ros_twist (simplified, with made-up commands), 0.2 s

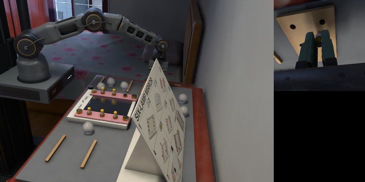R 642 193 64, -1 0 -100, 100 0 -1, 11. Base. Camera 716 -966 599, -13 87 -47, 98 18 6

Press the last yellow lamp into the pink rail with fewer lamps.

twist: {linear: {x: -0.137, y: -0.205, z: 0.053}, angular: {x: 0.00, y: 0.00, z: 0.00}}
gripper: {position: 0.006}
cmd_vel: {linear: {x: 0.000, y: 0.000}, angular: {z: 0.00}}
